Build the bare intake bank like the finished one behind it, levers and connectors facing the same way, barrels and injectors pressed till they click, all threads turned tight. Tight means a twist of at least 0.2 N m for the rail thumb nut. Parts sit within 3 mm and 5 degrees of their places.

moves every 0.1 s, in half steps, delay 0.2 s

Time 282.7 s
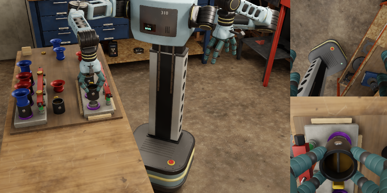C532 R444668548500600500403500474030t520477629i519523630m481523630r481477630e421611622 L577634556500600500423500436112t519566631i519434631m481434631r481566631e633611598

Ri501458474m501458474r501543473
Ri502458474m502458474r502543473
Ri502458474m502458474r502543473
Ri502458474m502458474r502543473
R499504504i502458474m502458474r502543473
R499516504502498502500i502458474m502458474r502543473
R499528504i502458474m502458474r502543473
R499536504i502458474m502458474r502543473
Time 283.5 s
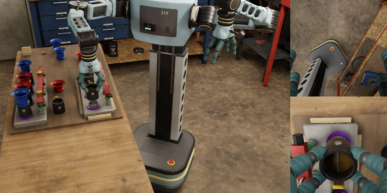C532 R443670548500600500403500474030t520477629i519523630m481523630r481477630e421612622 L577634556500600500423500436112t519566631i519434631m481434631r481566631e632611598

R499534504i502458474m502458475r502543474
R499530504i502458474m502458474r502543473
R499522504t498527489i502458474m502458474r502543473
R499518504i502458474m502458474r502543473
R499516504i502458474m502458474r502543473
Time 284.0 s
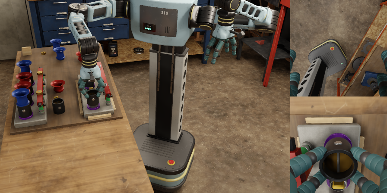C532 R443676548499600501404499474030t520477629i519523630m481523630r481477630e421615621 L577634556500600500423500436112t519566631i519434631m481434631r481566631e632611598

R500518502i502458474m502458474r502543473
R498520502i502458474m502458474r502543473
R498524502i502458474m502458474r502543473
R497524504i502458474m502458474r502543473
Ri502457474m502458474r502543473
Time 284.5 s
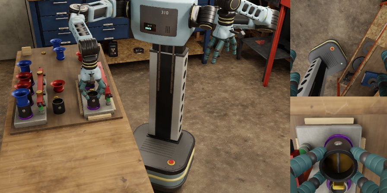C532 R443678548499600500404499474030t519477629i519523630m481523630r481477630e421616621 L577634557500600500423500436112t519566631i519434631m481434631r481566631e632611598

R497514504t499528487r500543474
R498508502
R498504502
R498500502
R497498504
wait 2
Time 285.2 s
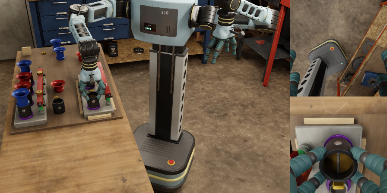C532 R443678548499600501404499474030t519477629i519523630m481523630r481477630e421616621 L577634556500600500423500436112t519566631i519434631m481434631r481566631e632611598

hold
Rt499522491i500465482m500466482r500535482
R500500502t500508498i500487496m500487496r500513496
Rt500499500i500501500m500501500r500499500
R500498502t500497500i500503500m500503500r500497500
Rt500495500i500505500m500505500r500496500
R499494504t499493501i500507501m500508501r500493501
R499482504t499492502i500508501m500509501r500493501
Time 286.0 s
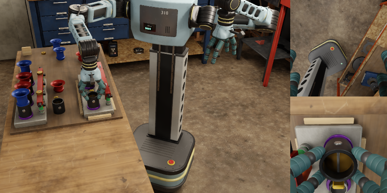C532 R443678548499600501404499474037t520473630i519526630m481526630r481473630e421616621 L577634556500600500423500436112t519566631i519434631m481434631r481566631e632611598

R497468504498500498500t499495501i500505501m500506501r500494501
R495454503498502498500t500498500m500502500r500498500
R489448502498510498500i500501500m500501500r500499500
R469458504500532500500i500501500
R446474503500554500500
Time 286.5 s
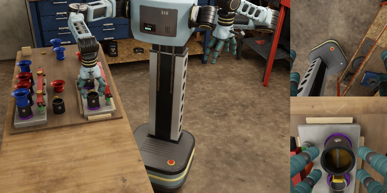C532 R443673548500600500403500474050t519466631i519533631m481533631r481467631e420613622 L577634556500600500423500436112t519566631i519434631m481434631r481566631e632611598

R424492502500578500500
R409504503500592500500
R401514504500600500500
R399520505500602500500e491506506
R401524506500602502500
